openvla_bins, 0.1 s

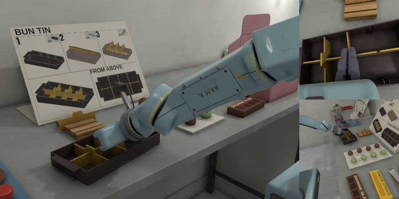R -95 89 724, -65 35 68, 63 -25 73, 2. Camera 369, 2 -94 -33

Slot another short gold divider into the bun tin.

128 128 128 128 128 128 61
